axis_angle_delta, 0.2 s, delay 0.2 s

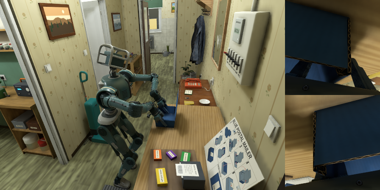R 475 -117 29, 60 0 -80, -1 100 0, 8. L 469 108 30, 59 -1 -80, -1 100 -1, 70. Base. Camera 587 -1223 856, -23 87 -44, 97 22 -7

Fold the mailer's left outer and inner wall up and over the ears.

right position: -0.1 0.0 -0.4; rotation: -0.08 0.86 0.50 0.3; gripper: 0.0
left position: 0.0 0.0 0.0; rotation: -0.78 -0.48 -0.40 0.2; gripper: 1.9
